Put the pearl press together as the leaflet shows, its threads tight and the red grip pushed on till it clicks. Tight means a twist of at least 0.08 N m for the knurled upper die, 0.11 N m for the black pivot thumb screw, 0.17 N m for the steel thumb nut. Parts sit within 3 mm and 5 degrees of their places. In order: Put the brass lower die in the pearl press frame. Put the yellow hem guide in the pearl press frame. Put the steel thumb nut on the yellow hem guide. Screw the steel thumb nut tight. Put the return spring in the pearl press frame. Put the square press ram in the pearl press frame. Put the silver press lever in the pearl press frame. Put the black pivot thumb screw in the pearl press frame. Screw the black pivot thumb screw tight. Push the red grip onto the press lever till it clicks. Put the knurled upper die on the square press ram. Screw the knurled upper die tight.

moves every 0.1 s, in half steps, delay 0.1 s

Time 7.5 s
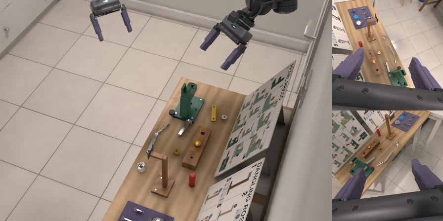C549 R450740542534565432409504458094e411676660 L530731502440571463443494582094e614705587

hold
B500499502
B500495507
B501490513
B501484520
B502479527
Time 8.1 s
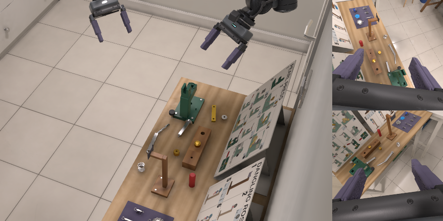C549 R450740540536566433411504456094e409676658 L531731503441571462441494580094e613705589

B502475533
B503470539
B503466545
B504462551
B504458556
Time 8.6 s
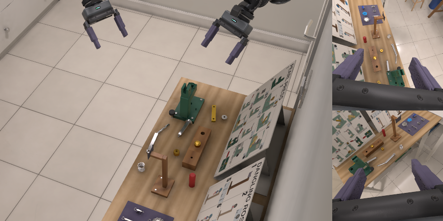C549 R448740533545566439418504443094e391676645 L533731508447571453430494571094e603705604

B505454561
B506450565
B506447569
B507445573
B507443576
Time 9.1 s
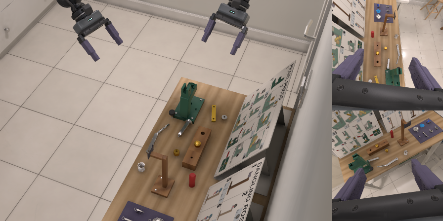C549 R446740520559566452434504425094e365676615 L535731516460571442415494552094e580705626

B508441579
B508440581
B508439582
B508438583
B508437583
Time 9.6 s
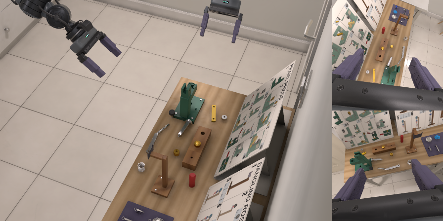C549 R450740503570566472461504408094e343676570 L535731527480571432403494523094e546705645

B508437583
B508437583
B508438582
B508440580
B508442578
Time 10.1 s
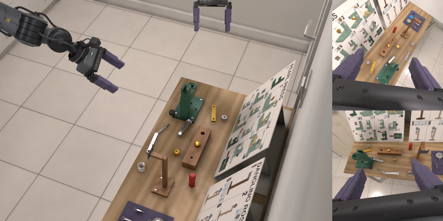C549 R458740488575566496491504400094e336676519 L531731538502571429401494492094e504705653

B507444575
B506446571
B506449567
B506452563
B505456559
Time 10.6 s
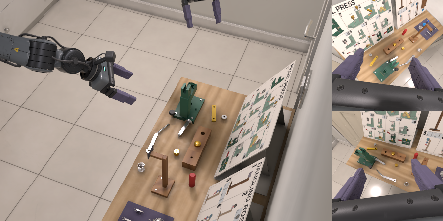C549 R468740478574566517519504402094e343676473 L526731546521571432407494465094e468705649

B504460554
B503464548
B503468543
B503472537
B502477531
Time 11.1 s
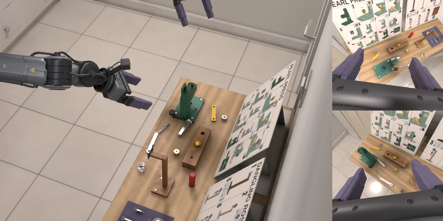C549 R477740473569566530537504407094e356676443 L521731550533571438415494448094e443705640

B501482524
B501487517
B501492510
B500496504
hold
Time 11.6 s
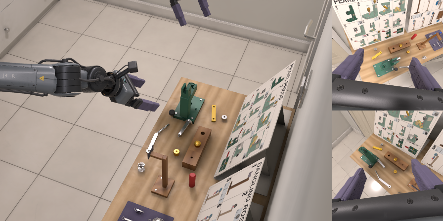C549 R481740471567566535543504410094e363676431 L519731551538571440419494442094e433705635

hold
hold
R499486498501498497500 L499496485501498502500
R496470495504496494500 L498492467501496502460
R492444490507494489500 L498486437499494503460
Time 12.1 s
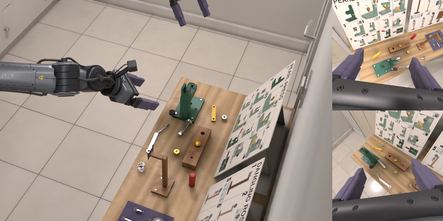C549 R481738471567564536544504410094e363675430 L519731549538571441419494441094e434705634

R488424490509492484500 L496482416500492504460e513514438
R488410485511490479500 L496480403501490502500e510512434
R486404486513488478500 L496480399499490496500e510506453
R487404488511490479500 L496480399497488493460e530500482
R486404486511490479500 L495482401498486488467e572488509
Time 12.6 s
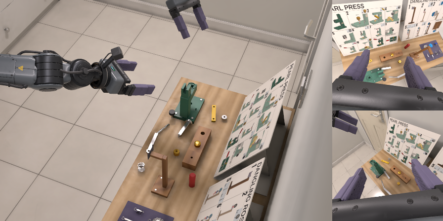C549 R477716468573548548552504415094e356660423 L518726525542571443425493435064e437708620

R486408486511490479500 L495486408497486486500e594480512
R488414490511490479500e482434487 L497490413494486485500e593476486
R488414490512492481500e470472505 L497492412494484483500e592472461
R487414488512492481500e460502519 L499494411491482482500e604462442
R489430487509494484500e465512520 L501498427492484484500e592460442
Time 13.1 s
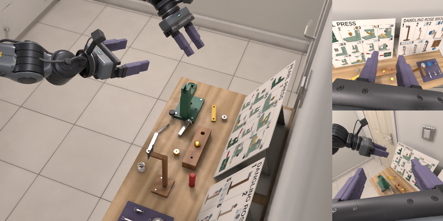C549 R474691465576529558560502420094e350643419 L517722499558562447434499425038e459703616

R493452492506496487500 L504500454493490488500e562466453
R497476497 L501500474495494493500e531480474
R499492498
hold
hold
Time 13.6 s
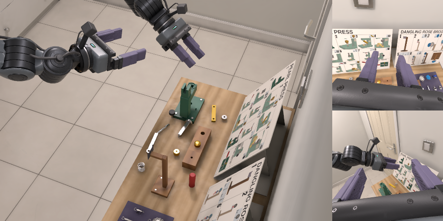C549 R472682463576521561562500422094e344645422 L517722489567555449439500420038e474696605

hold
R500504500 L500502500
R500508500e500508500 L500508500e501508502
R500516500e500518500 L500516500e501518502
R500524500e500526500 L500524500e500524500
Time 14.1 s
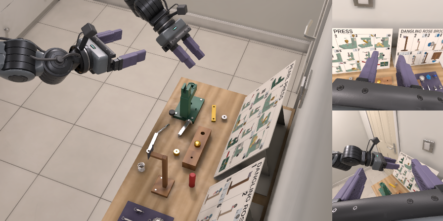C549 R472684463577521561562500422094e344645422 L517724489567555449439500421038e474696605

R500530500e500532500 L500530500e500530500
R500536500e500538500 L500536500e500538500
R500542500e502542499 L500542500e498542501
R500548500e504540499 L500548500e498542501
R500552500e504540499 L500552500e498542501
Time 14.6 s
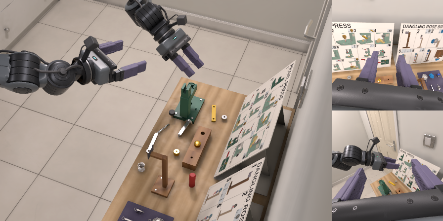C549 R472694463576521561562500422094e344655422 L517733489567555449439500421038e474705605

R500546500e502542499 L498546501e499542503
R500542500e502542499 L498542501e501542502
R500540500e500542500 L500542500e501542502
R500540500e500542500 L502542499e500542500
R500542500e500542500 L502540499e500542500
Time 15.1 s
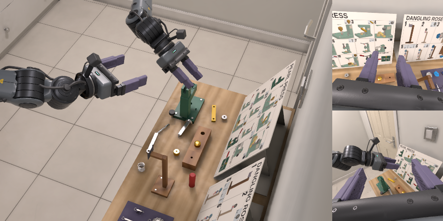C549 R472706463576521561562500422094e345666422 L517746490567555449439500421038e474717605

R500542500e502542499 L500542500e500542500
R500540500e500542500 L498540501e501542502
R500540500e500544500 L500542500e500542500
R500544500e502544499 L500544500e498542501
R500542500e502542499 L500542500e498542501
